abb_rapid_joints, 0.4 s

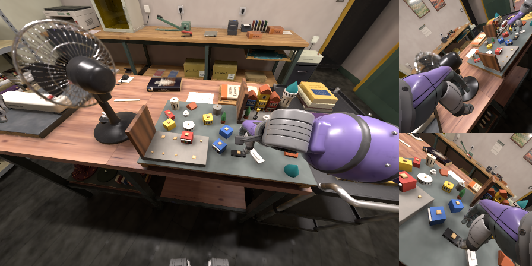R joints 77 56 -69 139 35 -91 78, 415 -155 91, 2 0 -100, 100 -6 2, 35, tips 15 21 124, 24 72 125, 6 72 125, -10 40 66. L joints 116 106 -69 112 112 -80 -20, 331 431 283, 0 0 -100, -87 49 0, 29, tips 15 -24 124, 24 -68 125, 6 -70 125, -10 -40 66. Torso joints 478. Base. Head 0 49. Camera 141 0 466, 66 0 -75, 0 -100 0
T_ROB_R: MoveAbsJ [76.6,56.3,-68.5,138.8,34.9,-91.5,77.8], vmax, fine, tool0;
T_ROB_R: g_MoveTo 35.3;
T_ROB_R: Set_thumb [15.1,21.5,124.0];
T_ROB_R: Set_index [23.7,71.7,125.1];
T_ROB_R: Set_middle [6.1,71.8,125.0];
T_ROB_R: Set_ring [-10.0,40.3,66.1];
T_ROB_L: MoveAbsJ [116.4,106.2,-69.5,112.1,111.7,-80.4,-19.7], vmax, fine, tool0;
T_ROB_L: g_MoveTo 29.5;
T_ROB_L: Set_thumb [15.1,-24.5,124.4];
T_ROB_L: Set_index [23.6,-68.3,125.3];
T_ROB_L: Set_middle [6.0,-69.5,125.5];
T_ROB_L: Set_ring [-9.8,-40.0,65.9];
Set_torso [478.1];
Set_base [0.0,0.0,0.0];
Set_head [-0.1,48.6];

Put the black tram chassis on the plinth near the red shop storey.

T_ROB_R: MoveAbsJ [75.7,51.4,-70.9,139.5,30.8,-99.0,85.4], vmax, fine, tool0;
T_ROB_R: g_MoveTo 35.5;
T_ROB_R: Set_thumb [15.2,21.3,124.0];
T_ROB_R: Set_index [23.7,71.8,125.1];
T_ROB_R: Set_middle [6.1,71.9,125.0];
T_ROB_R: Set_ring [-9.9,40.3,66.2];
T_ROB_L: g_MoveTo 29.4;
T_ROB_L: Set_thumb [14.9,-24.2,124.4];
T_ROB_L: Set_index [24.0,-68.6,125.3];
T_ROB_L: Set_middle [5.9,-70.3,125.5];
T_ROB_L: Set_ring [-9.8,-40.0,66.0];
